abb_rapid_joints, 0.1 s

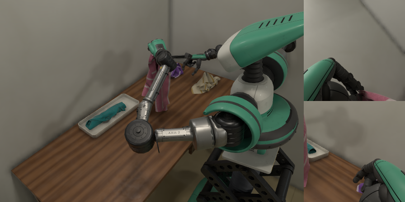R joints 66 103 -74 120 123 -16 -14, 475 -332 938, 25 42 -87, 93 14 33, 32, tips 15 14 125, 15 79 125, 6 44 74, -10 40 66, -22 39 60. L joints 91 41 -64 123 38 -48 53, 514 -57 1172, 53 -47 -71, -52 47 -71, 0, tips 13 -35 125, 25 -47 125, 7 -47 125, -10 -43 56, -22 -42 51. Torso joints 222. Base. Camera -70 814 1708, 46 -63 -62, -83 -56 -4
T_ROB_R: MoveAbsJ [66.4,102.9,-74.0,119.9,123.0,-16.3,-14.5], vmax, fine, tool0;
T_ROB_R: g_MoveTo 32.5;
T_ROB_R: Set_thumb [14.9,14.0,124.7];
T_ROB_R: Set_index [15.0,79.1,125.4];
T_ROB_R: Set_middle [6.4,43.9,74.4];
T_ROB_R: Set_ring [-9.8,40.0,65.8];
T_ROB_R: Set_little [-21.5,39.4,59.6];
T_ROB_L: MoveAbsJ [90.7,41.1,-64.1,122.7,38.1,-48.4,52.9], vmax, fine, tool0;
T_ROB_L: g_MoveTo 0.0;
T_ROB_L: Set_thumb [13.2,-34.8,125.1];
T_ROB_L: Set_index [24.6,-47.1,124.7];
T_ROB_L: Set_middle [6.9,-47.0,124.9];
T_ROB_L: Set_ring [-10.0,-43.0,55.8];
T_ROB_L: Set_little [-21.7,-41.6,51.1];
Set_torso [222.0];
Set_base [0.0,0.0,0.0];

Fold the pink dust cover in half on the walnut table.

T_ROB_R: g_MoveTo 32.2;
T_ROB_R: Set_thumb [15.0,13.8,124.7];
T_ROB_R: Set_index [15.1,79.5,125.4];
T_ROB_R: Set_middle [6.3,43.7,73.7];
T_ROB_R: Set_ring [-9.9,39.9,65.8];
T_ROB_R: Set_little [-21.2,39.6,58.8];
T_ROB_L: Set_thumb [18.4,-67.3,111.0];
T_ROB_L: Set_index [19.4,-34.2,118.4];
T_ROB_L: Set_middle [3.9,-33.6,116.7];
T_ROB_L: Set_ring [-9.9,-42.6,55.8];
T_ROB_L: Set_little [-21.0,-40.7,51.8];
Set_base [-0.1,0.0,0.0];
